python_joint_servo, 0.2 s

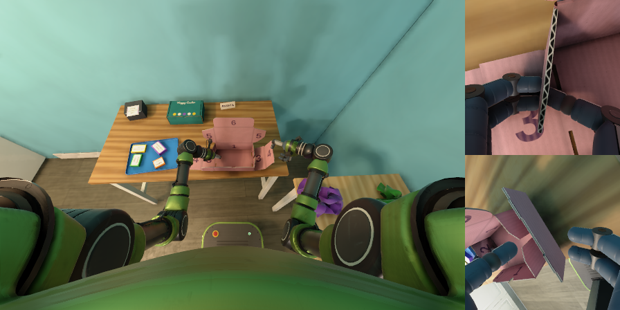R joints 25 -1 105 70 -86 105, 521 -235 123, 31 42 -85, -46 -72 -52, 53, tips 0 -36 132, 12 35 134, -12 35 134. L joints 0 5 87 47 -84 58, 568 118 8, 45 -16 -88, -34 -94 0, 0, tips 0 7 127, 12 -8 129, -12 -8 129. Torso joints 640. Base. Head 0 61. Camera 97 -1 848, 49 0 -87, 0 -100 0
right.servo_j([0.439, -0.013, 1.841, 1.218, -1.505, 1.834])
right.gripper.move(0.053)
right.move_thumb(0.000, -0.036, 0.132)
right.move_index(0.012, 0.035, 0.134)
right.move_middle(-0.012, 0.035, 0.134)
left.servo_j([0.002, 0.080, 1.523, 0.824, -1.467, 1.008])
left.gripper.move(0.000)
left.move_thumb(0.000, 0.007, 0.127)
left.move_index(0.012, -0.008, 0.129)
left.move_middle(-0.012, -0.008, 0.129)
torso.move(0.640)
base.move(0.000, 0.000, 0.000)
head.move(0.000, 1.060)

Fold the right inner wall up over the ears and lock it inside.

right.servo_j([0.464, -0.015, 1.847, 1.110, -1.444, 1.989])
right.gripper.move(0.054)
right.move_thumb(0.000, -0.036, 0.133)
left.servo_j([0.004, 0.084, 1.499, 0.830, -1.461, 1.000])
left.move_thumb(0.000, -0.002, 0.122)
left.move_index(0.012, -0.001, 0.126)
left.move_middle(-0.012, -0.001, 0.127)
head.move(-0.003, 1.060)
